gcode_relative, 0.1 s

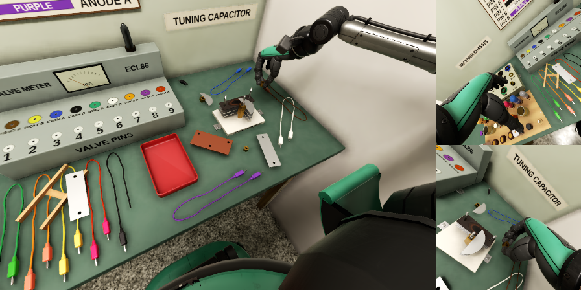R 496 -413 920, 0 0 -100, 99 12 0, 6, tips 15 36 125, 24 57 125, 7 58 125, -10 41 59, -21 41 53. L 320 378 1071, 0 0 -100, -100 0 0, 96, tips 15 12 123, 21 -106 124, 4 -106 125, -13 -107 122, -28 -104 102. Base. Head -28 47. Camera 134 -37 1261, 49 -32 -81, -46 -89 7

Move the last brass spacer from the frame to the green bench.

T1 G91 G1 X-3.5 Y-11.8 Z-15.1 A0.1 B0.0 C-1.7 S0.0
